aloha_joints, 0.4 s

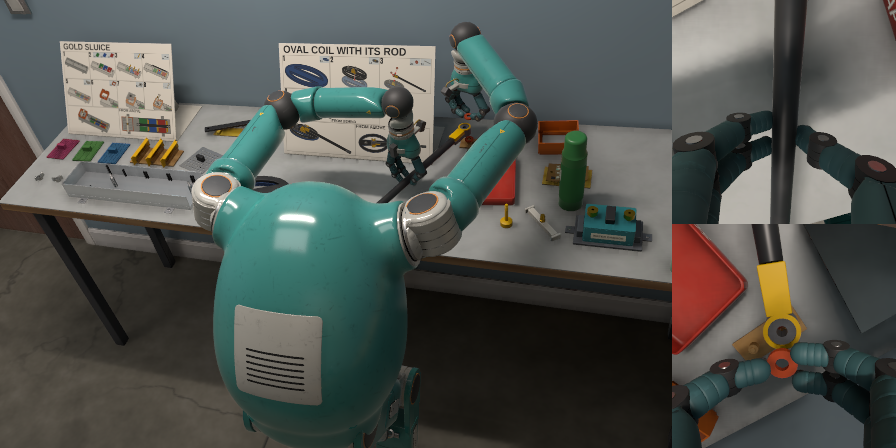R joints 115 53 -62 64 88 -102 -22, 649 -206 93, 0 1 -100, 52 85 0, 14, tips 0 -18 130, 12 13 131, -12 13 131. L joints 121 26 -67 96 -90 98 -20, 424 -96 64, 4 0 -100, -44 -90 -1, 13, tips 0 15 145, 12 -14 146, -12 -14 146. Torso joints 329. Base. Camera -858 -512 1234, 65 32 -69, 30 -94 -16
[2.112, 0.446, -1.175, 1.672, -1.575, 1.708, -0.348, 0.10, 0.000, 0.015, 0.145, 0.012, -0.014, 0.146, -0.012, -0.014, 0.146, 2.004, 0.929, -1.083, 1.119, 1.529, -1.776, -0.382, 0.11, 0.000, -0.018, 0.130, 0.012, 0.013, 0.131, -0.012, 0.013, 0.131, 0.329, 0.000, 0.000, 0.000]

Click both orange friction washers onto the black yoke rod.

[2.102, 0.381, -1.215, 1.579, -1.624, 1.675, -0.327, 0.00, 0.000, -0.012, 0.130, 0.012, 0.009, 0.135, -0.012, 0.010, 0.134, 2.004, 0.930, -1.082, 1.119, 1.529, -1.775, -0.381, 0.00, 0.000, -0.015, 0.128, 0.012, 0.009, 0.130, -0.012, 0.010, 0.130, 0.329, 0.000, 0.000, 0.000]
